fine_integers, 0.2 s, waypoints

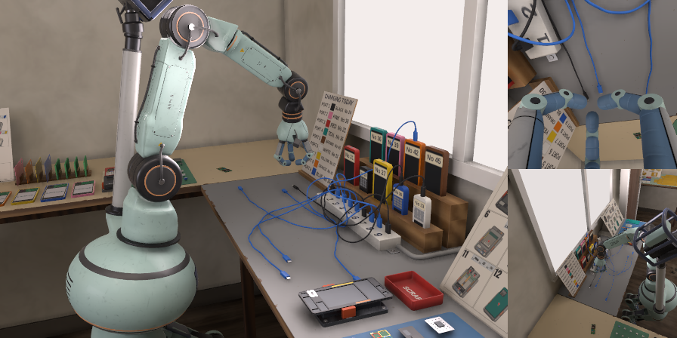R 398 82 118, 9 21 -97, -67 74 10, 17, tips 0 -17 133, 14 8 132, -14 8 133. Base. Camera -208 -1157 515, 34 89 -29, 93 -37 -4
39772,8226,11784,-10578,27750,2494,1722,0,-1703,13318,1404,801,13241,-1444,827,13299,0,0,0

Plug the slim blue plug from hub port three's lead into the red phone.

40116,14071,3769,-13850,26738,2961,1819,0,-1660,13237,1393,803,13247,-1443,829,13267,-54,-50,1
